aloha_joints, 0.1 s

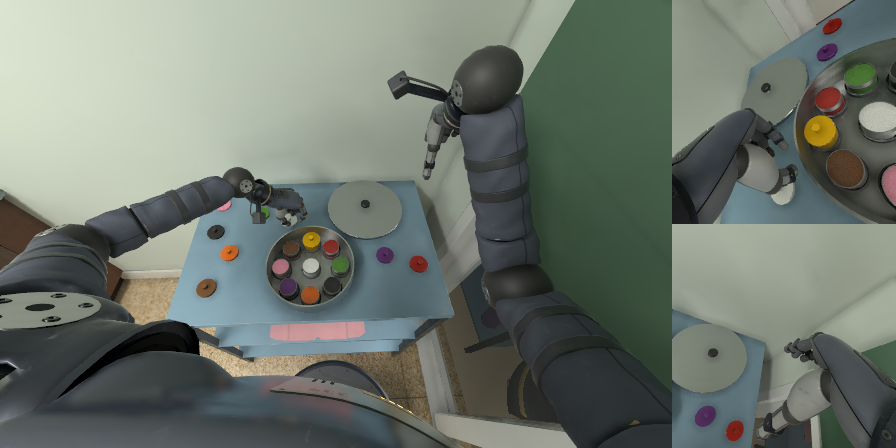R joints 52 0 -29 103 8 -115 32, 572 -54 373, 0 0 -100, 100 0 0, 96, tips 15 -12 123, 21 106 124, 4 106 125, -13 107 122, -28 104 102. L joints 33 55 -52 91 79 -45 -32, 515 265 89, 0 0 -100, -62 78 0, 11, tips 15 -30 124, 15 -67 125, 7 -43 74, -10 -40 66, -21 -39 59. Torso joints 839. Base. Camera 118 19 719, 55 16 -82, 27 -96 0
[0.575, 0.959, -0.915, 1.594, 1.379, -0.791, -0.558, 0.11, 0.015, -0.030, 0.124, 0.015, -0.067, 0.125, 0.007, -0.043, 0.074, -0.010, -0.040, 0.066, -0.021, -0.039, 0.059, 0.902, 0.009, -0.508, 1.792, 0.145, -2.010, 0.554, 1.00, 0.015, -0.012, 0.123, 0.021, 0.106, 0.124, 0.004, 0.106, 0.125, -0.013, 0.107, 0.122, -0.028, 0.104, 0.102, 0.839, 0.000, 0.000, 0.000]

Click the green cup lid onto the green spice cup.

[0.570, 0.980, -0.869, 1.468, 1.487, -0.788, -0.678, 0.00, 0.016, -0.043, 0.120, 0.017, -0.054, 0.121, 0.007, -0.043, 0.072, -0.010, -0.040, 0.064, -0.021, -0.040, 0.058, 0.900, 0.010, -0.508, 1.795, 0.145, -2.010, 0.554, 1.00, 0.015, -0.012, 0.123, 0.021, 0.106, 0.124, 0.004, 0.106, 0.125, -0.013, 0.107, 0.122, -0.028, 0.104, 0.102, 0.839, 0.000, 0.000, 0.000]
